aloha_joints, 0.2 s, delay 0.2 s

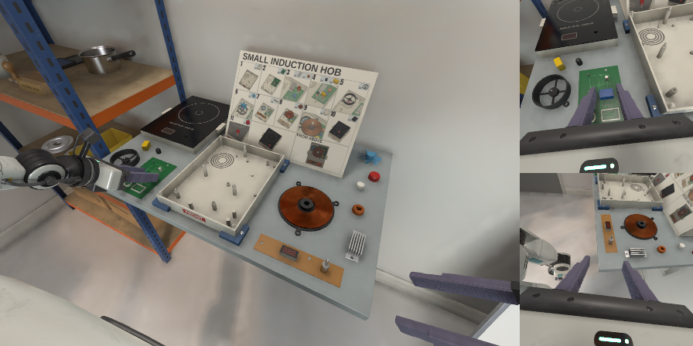R joints 1 58 -4 136 -92 71 -30, 345 -146 109, 20 69 -69, 96 -28 0, 72. L joints 61 98 -94 104 -107 12 15, 470 522 22, 72 -5 -69, -8 -100 0, 44. Torso joints 349. Base. Head 22 44. Camera 146 31 502, 66 27 -70, 38 -93 0
[1.069, 1.702, -1.636, 1.818, -1.875, 0.208, 0.260, 0.34, 0.023, 1.007, -0.062, 2.374, -1.599, 1.245, -0.532, 0.56, 0.349, 0.000, 0.000, 0.000, 0.388, 0.772]

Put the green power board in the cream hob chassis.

[1.069, 1.702, -1.638, 1.818, -1.880, 0.209, 0.264, 0.03, 0.023, 1.006, -0.062, 2.374, -1.598, 1.245, -0.532, 0.56, 0.349, 0.000, 0.000, 0.000, 0.388, 0.772]
